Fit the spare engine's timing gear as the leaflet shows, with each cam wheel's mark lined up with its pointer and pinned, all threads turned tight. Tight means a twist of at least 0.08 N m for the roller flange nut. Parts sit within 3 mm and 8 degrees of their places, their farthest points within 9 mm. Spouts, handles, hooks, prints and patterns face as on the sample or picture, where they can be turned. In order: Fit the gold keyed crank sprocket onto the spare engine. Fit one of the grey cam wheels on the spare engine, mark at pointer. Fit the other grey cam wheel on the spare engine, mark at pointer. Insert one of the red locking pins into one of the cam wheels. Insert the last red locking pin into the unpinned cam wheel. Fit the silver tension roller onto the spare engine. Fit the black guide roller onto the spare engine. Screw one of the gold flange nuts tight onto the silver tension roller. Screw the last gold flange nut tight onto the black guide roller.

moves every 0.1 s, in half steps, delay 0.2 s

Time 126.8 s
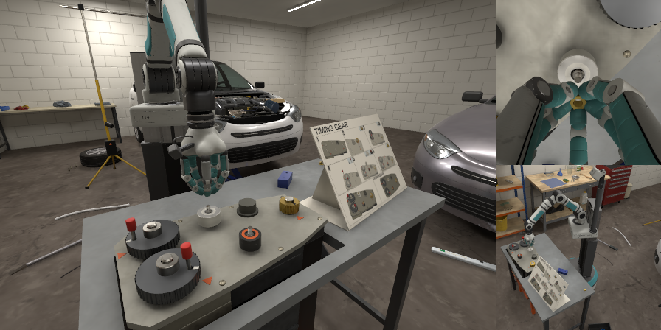C519 R474562378500600500475500597013t500486647i513496647m508511647r491512646l486495646e439434448

R498530500
R498520502
R498514502
R498512502
R498506502
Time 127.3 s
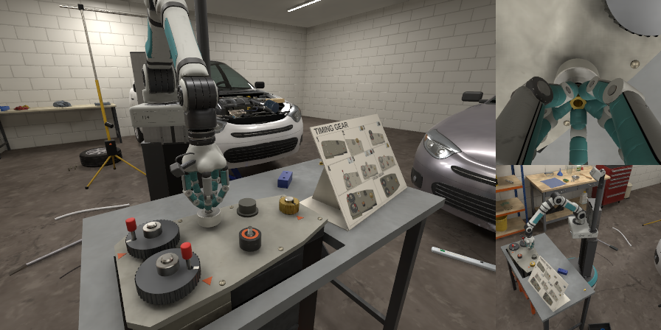C519 R474569378500600500474500597013t500486647i513496647m508511647r491512646l486495646e440438445

hold
R498500502
hold
R498500502500504500500
R498500502500524500500
R498500502500548500500
R498500502500576500500
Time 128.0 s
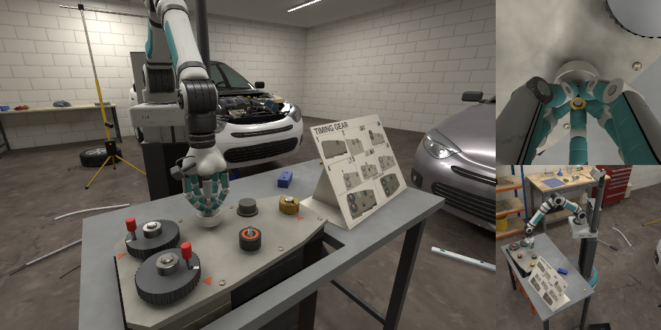C519 R474570378500600500475500597013t500486647i513496646m508511647r491512646l485495646e440438445

R498500502500596500500
R498500502500604500500l510500495
R498500502500606500500
R498500502500606500500
R500500502500606500500m493493495r503491495l510499495
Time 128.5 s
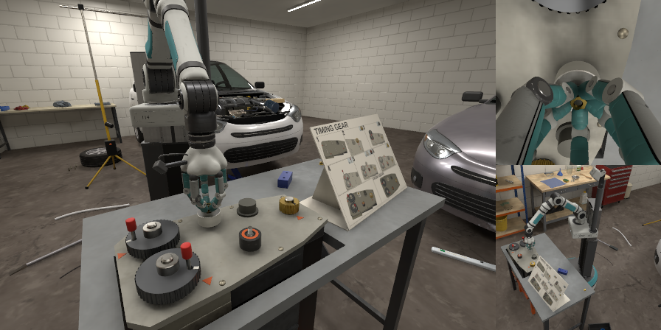C519 R474570378500600500553500585012t500486647i512495646m509511647r493513646l485496646e440438445

R500500502500606500500
R498500502500606500500
R498500500500606500500
R498500500500606500500
R498500500500606500500i492504495m492494495r502491496l510499495
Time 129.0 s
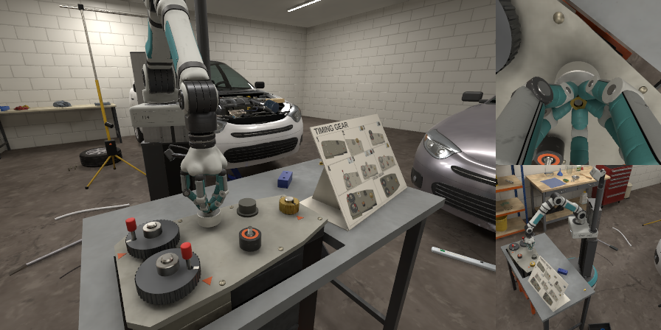C519 R474570378500600500600500504012t500486647i513495646m509510647r493513646l485496646e440438445

R498500500500606500500
R498500500498606500500
R498500502498606500500
R498498502500606500500
R496500499500606500500
